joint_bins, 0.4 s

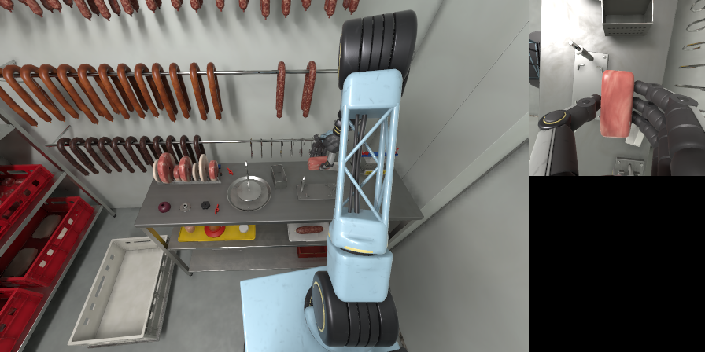R joints 10 38 -19 103 33 52 -45, 674 -198 139, 1 26 -97, 100 -5 0, 46, tips 0 -36 176, 30 34 178, 0 34 178, -30 34 178. Torso joints 588. Camera 18 190 857, 64 -11 -76, -16 -99 0

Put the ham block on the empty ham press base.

133 113 130 164 132 109 118 53 128 128 128 128 128 128 128 128 128 128 128 128 128
